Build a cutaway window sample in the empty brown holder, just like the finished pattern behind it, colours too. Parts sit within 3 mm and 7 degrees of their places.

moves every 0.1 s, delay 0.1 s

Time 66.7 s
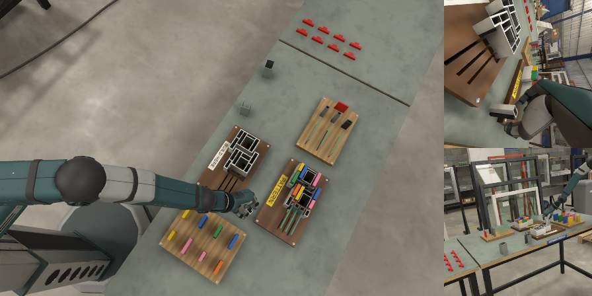C571 R532760283535583457578500563021t515521624i516572626m506544574e435648283

hold
Ri500494500
Rt500504500i500494500
Ri500494500
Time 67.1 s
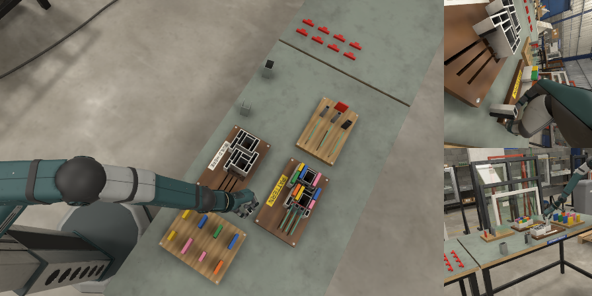C571 R532760283535583457578500563014t515526624i516567626m506544574e435648283

Rt500504500i500494500
Rt500504500i500494500
Rt500504500i500494500
Rt500502500i500496499m500500499
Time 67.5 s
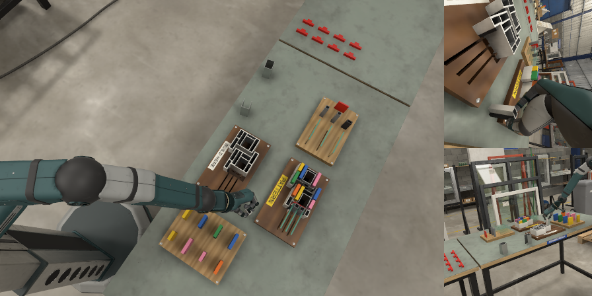C571 R532760283535583457578500563008t515529624i516561626m506544574e435648283

Rm500500498
Rt500502499m500500497
Rm500500497
hold
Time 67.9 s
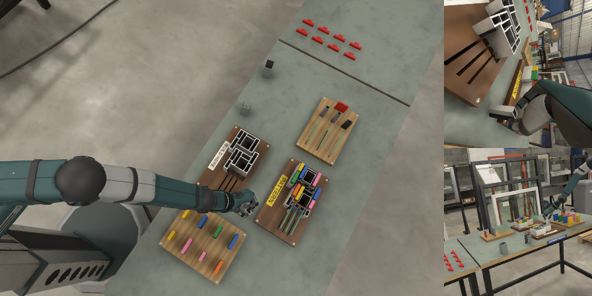C571 R532760283535583457578500563008t515528624i516560626m506544572e435648283

hold
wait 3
R500501500
R500501500501501501500
R501501499506506505500
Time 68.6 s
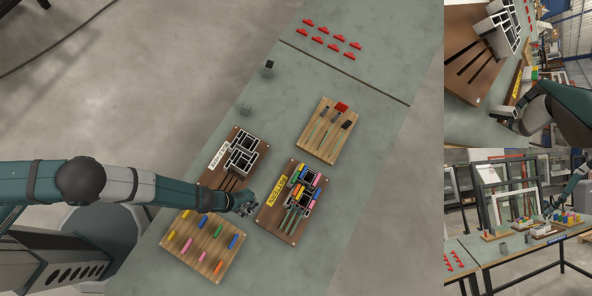C571 R532760283534584457578500562008t515528624i516560626m506544571e435648283

R502500499511512508500
R503500498514516509500
R503500498514517508500
R502500498514517507500
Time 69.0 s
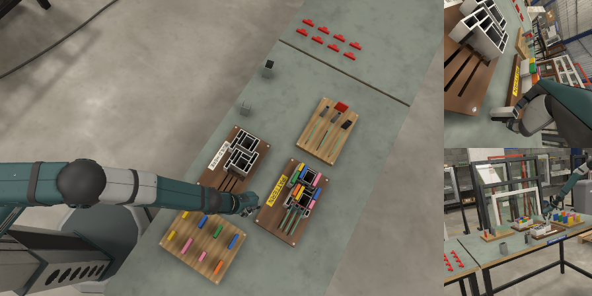C571 R532761283517593468589500547008t515528624i516560626m506544571e436649282

R502500498514518506500
R502501498514518504500
R501501498514518503500
R501501498513519502500
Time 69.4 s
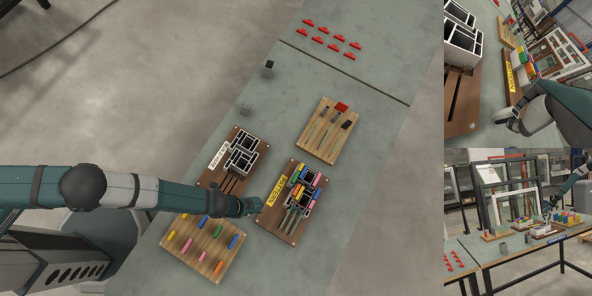C571 R532761283502599488599500517008t515529624i516559626m506544571e436652280

R501500497512518501500
R500500498508511501500
hold
hold
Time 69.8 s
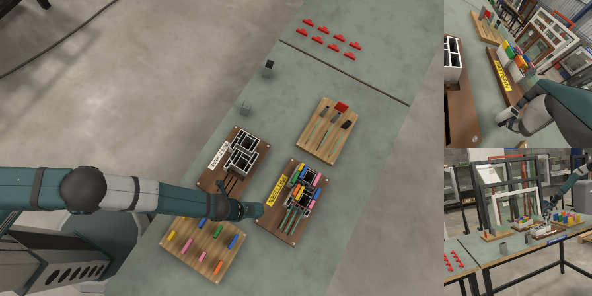C571 R533761283500600500600500500008t515528624i516560626m506544571e436653279

Rt501505499
R500499500t502509498i501493498m500500498
R500491500t502513497i502489496m500500497
R500481500t502513496i502488495m500500497
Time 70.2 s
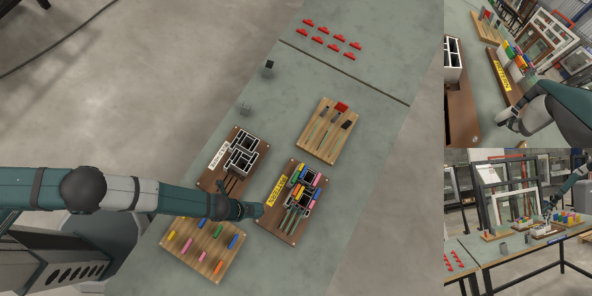C571 R532761283500600500600500500007t515529624i516560626m506544570e436652279

R500470500t501514496i502487495m500500497
R499463499i502487496m500500497
R497457497500501500500m500500497
R493456493501502501500
